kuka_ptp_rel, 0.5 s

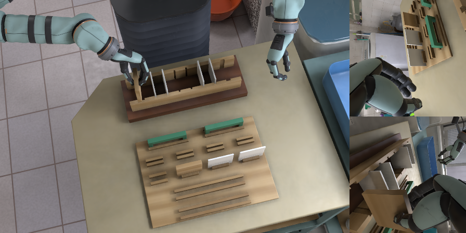R joints 57 76 -68 141 53 -46 9, 383 -133 150, 52 -2 -86, 4 100 0, 7, tips 13 28 104, 18 48 106, 4 48 105. L joints 63 86 -72 133 47 -56 42, 464 263 167, 41 34 -85, -64 77 0, 12, tips 13 -27 105, 17 -51 105, 4 -52 105. Torso joints 255. Base. Camera 974 -102 1232, -39 4 -92, 22 97 -5

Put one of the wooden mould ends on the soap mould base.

R: PTP_REL {A1 -0.88, A2 0.57, A3 -0.72, A4 1.14, A5 -0.72, A6 1.01, A7 -1.87}
R: GRIP(0.0)
L: GRIP(12.5)
